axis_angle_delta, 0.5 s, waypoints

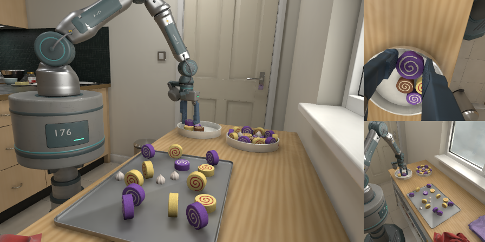R 201 507 75, 1 -1 -100, -91 -42 0, 50. Base. Camera 1081 -135 335, -79 56 -23, 57 82 3

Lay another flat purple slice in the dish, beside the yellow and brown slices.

position: -2.7 2.7 -1.2; rotation: 0.13 0.08 0.99 3.7; gripper: 4.9
base: 0.0 0.0 0.0
